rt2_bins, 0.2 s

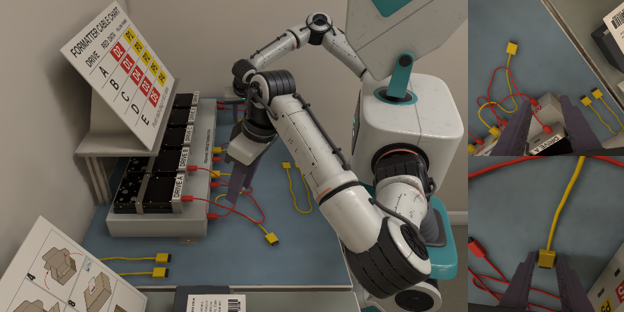R 540 -273 23, 14 -38 -91, 93 36 -1, 32. L 377 321 211, 25 -7 -97, 26 97 0, 44. Base. Camera 217 867 722, 24 -77 -60, -96 -29 -1

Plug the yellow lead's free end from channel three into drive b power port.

0 128 128 125 128 128 128 192 128 128 128 128 128 128 168 128 128 128
